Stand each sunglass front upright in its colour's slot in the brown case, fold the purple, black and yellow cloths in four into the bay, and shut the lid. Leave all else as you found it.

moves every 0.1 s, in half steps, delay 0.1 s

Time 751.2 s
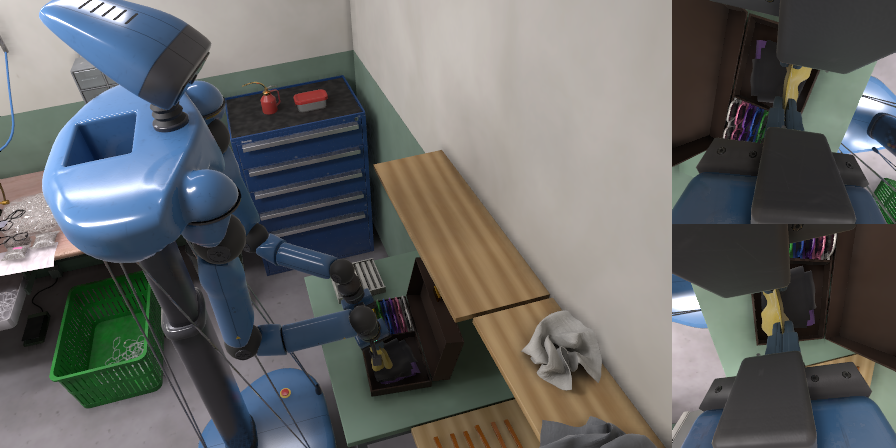C541 R502827477520593532592471527004e412769446 L498828493534591475408528474006e407768543

R544502499504512490500 L550502499506510488500
R544502499506510490500 L548502499504508490500
R544504499506508488500 L548502501504508490500
R542502501504506488500 L546500503504506490500
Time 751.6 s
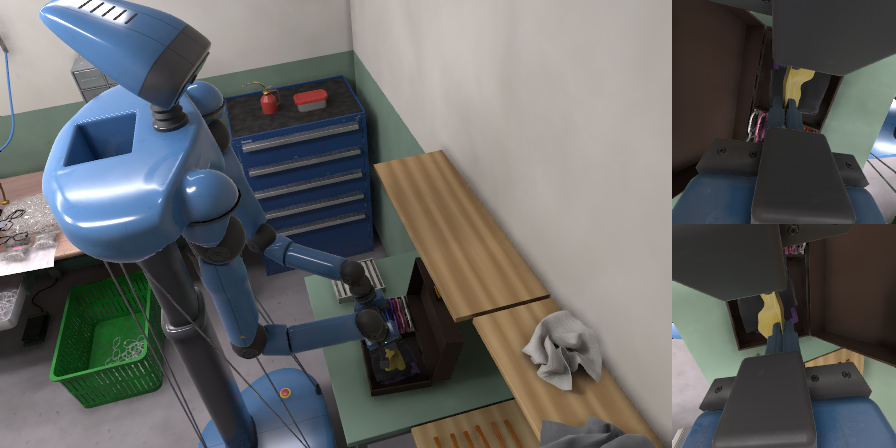C541 R513828477530590533591463519004e416769446 L509829493540588476409536482006e414766541

R540502503504506490500 L542502503504504490500
R538502503504506490500 L540502503504504490500
R536502501502504490500 L538500503504504490500
R534502501502504492500 L536502503502504492500
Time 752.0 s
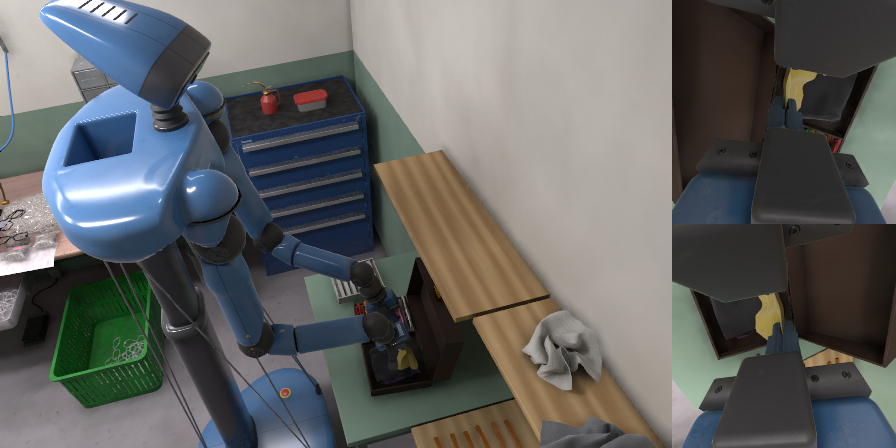C541 R521829478537586534589456514004e420769447 L518830493545586477411543486006e420764539

R532502503504504492500 L534502503502504492500
R528502504504502492500 L530502503502502492500
R524500502502502494500 L526500504502502494500
R514500502500502496500 L514498504502502496500
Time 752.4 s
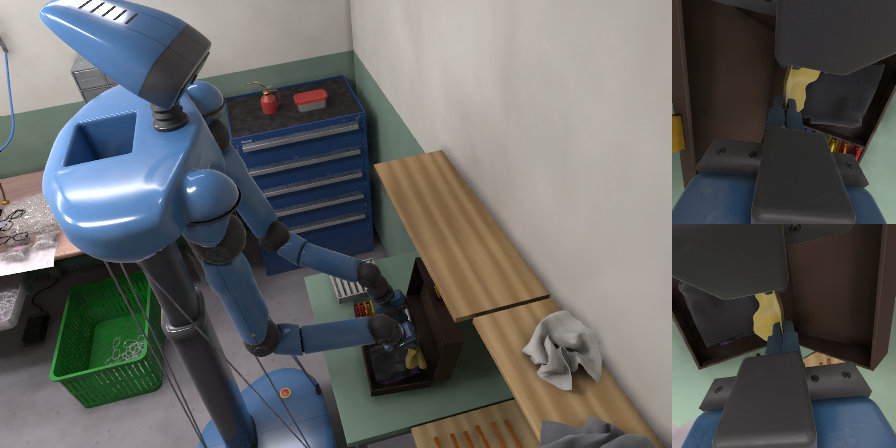C541 R528829478542584535587451512004e424769448 L525830494549584477413548489006e425762538

L504498502
hold
hold
hold
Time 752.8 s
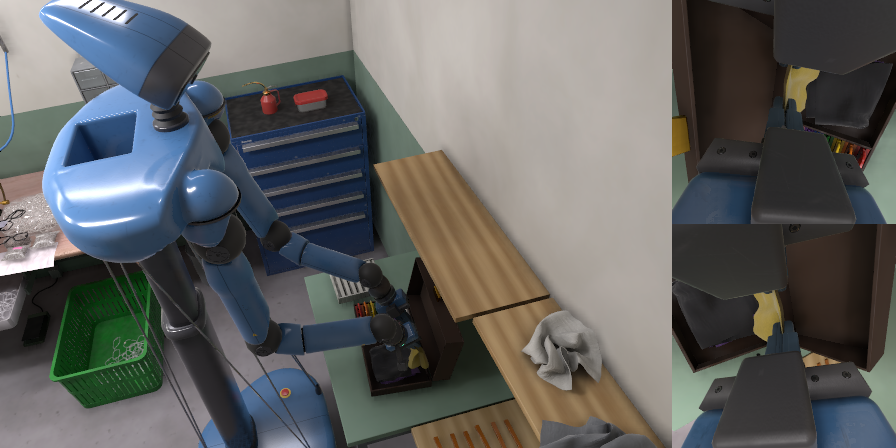C541 R528829479543583535586451512004e424769448 L526830494550583477413549489006e425762538

hold
hold
hold
R500498500
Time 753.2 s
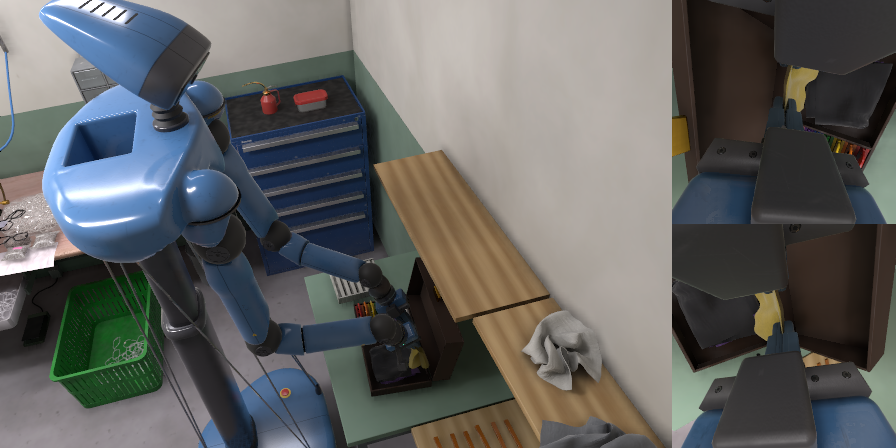C541 R528829478543583535586451512004e424769448 L526830494550584477413549489006e425762537

hold
hold
hold
hold
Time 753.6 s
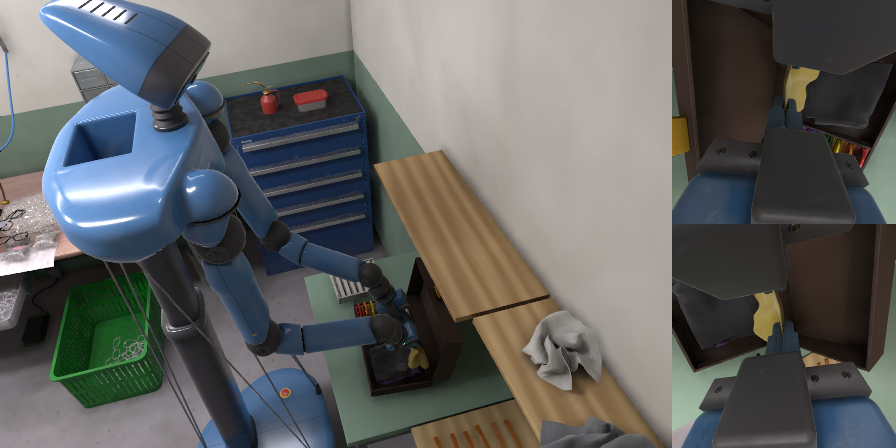C541 R528829479543583535586451512004e424769448 L526830494550583477413549489006e425762538

L502500500
R506502500502500498500 L506502500500500498500
R512506502502500496500 L510504502500500496500
R514508502500500494500 L514508502500500496500
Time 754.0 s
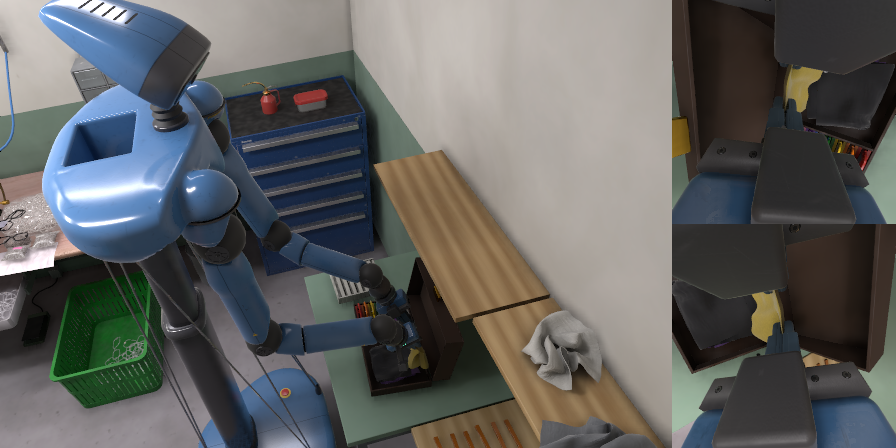C541 R529830479544583535586450511004e425769448 L527830494551583477414550489006e425762537

R516508502500500494500 L516510502502500494500
R516510502502500492500 L516510502502500494500
R514512502502500492500 L514512502502500492500
R508516502502500492500 L510516502502500490500
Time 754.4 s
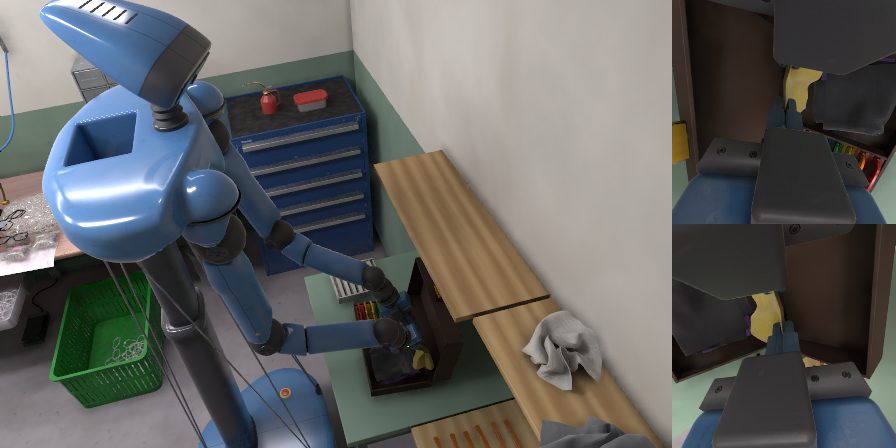C541 R533832479548580536583445511004e427769448 L531833495554581478416553489006e428760537

R502518502502502490500 L502520500500500490500
R490518498500502490500 L492518500500500492500
R480516496500500492500 L480516498502500492500
R474512496502500492500 L472510496502500492500
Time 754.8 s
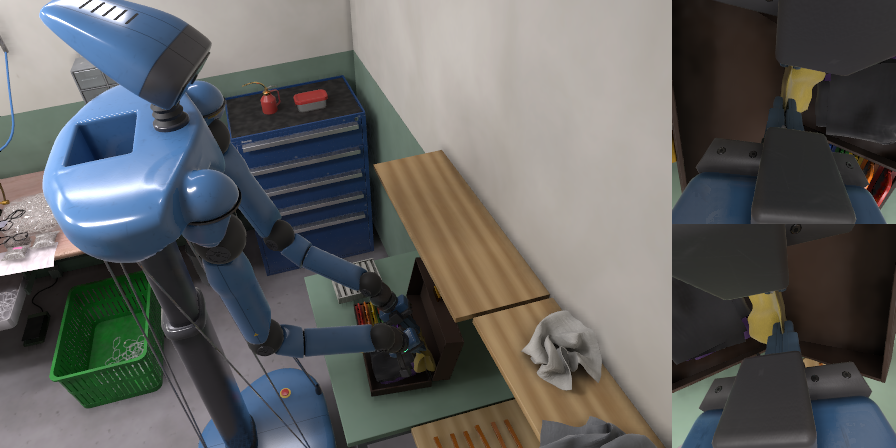C541 R532837479554576536579440510004e424769448 L529838495560577478420560490006e426761536

R470508497502500492500 L470506497500500494500
R468504497 L466506497500500494500
R466504497500500496500 L466504495
R466506495502500494500 L466506495500500496500
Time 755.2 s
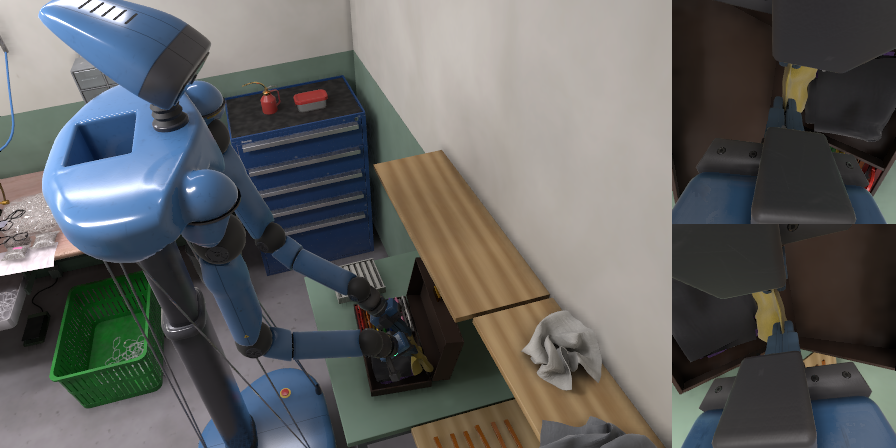C541 R524838478557574536576436510004e416769446 L522839494563574479423563490006e418764538

R468506495502500494500 L468506497500500494500
R466508497500500494500 L466508497502500494500
R466510497500500494500 L466510495502500494500
R468510497502500494500 L468512495
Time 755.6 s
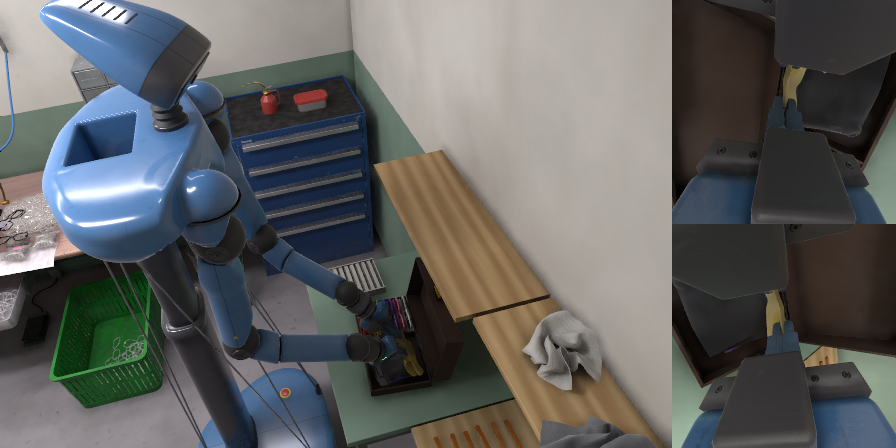C541 R517840477560571537573433510004e408769445 L515841493567572479426566491006e412766540

R468512497502500496500 L468514497500500496500
R470516497500500496500 L470514497500500494500
R472516496500500494500 L472516496500500494500
R474518496502500494500 L474518496500500496500
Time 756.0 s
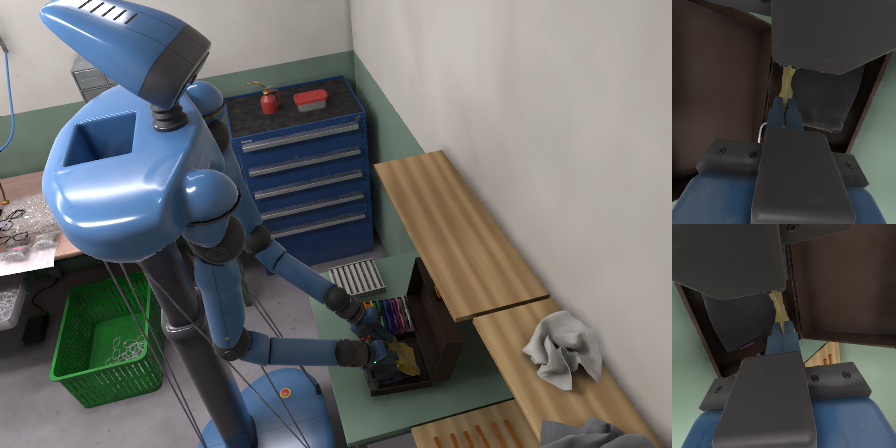C541 R510843476563569537571430509004e402768445 L508844492569569479428569491006e407767542

R476518496 L474520496502500496500
R478520496500500496500 L478520496502500496500
R480520498500500496500 L482520498500500496500
R484522498500500496500 L484522498500500496500
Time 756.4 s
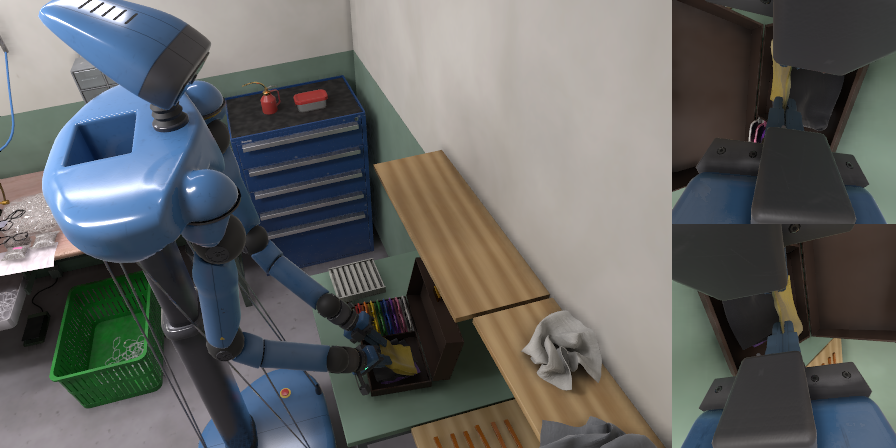C541 R505848476565566538569428509004e400767444 L503849491571567480430571491006e405768542

R488522498500500496500 L488522498
R490520498 L490520498500500498500
R492518500502500498500 L490518498500500498500
R492516500 L492518500500500498500
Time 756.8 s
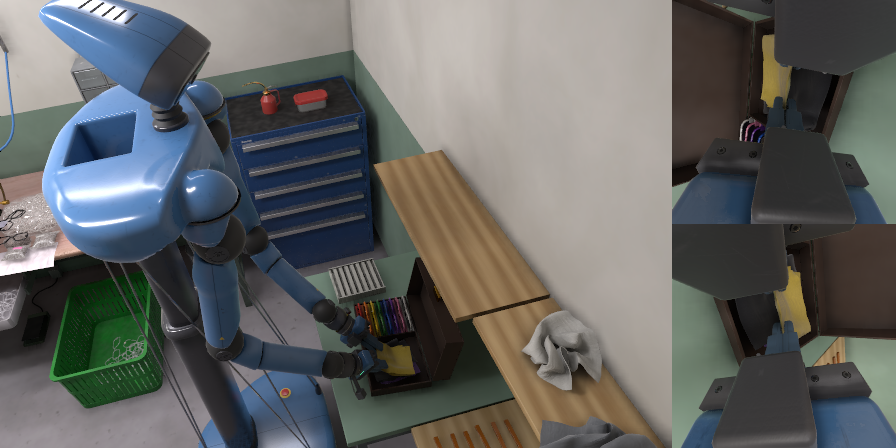C541 R503853475566565538567427509004e400767444 L501853491573566480432573491006e406768541

R494516498500500498500 L494516500
hold
L500502500
hold
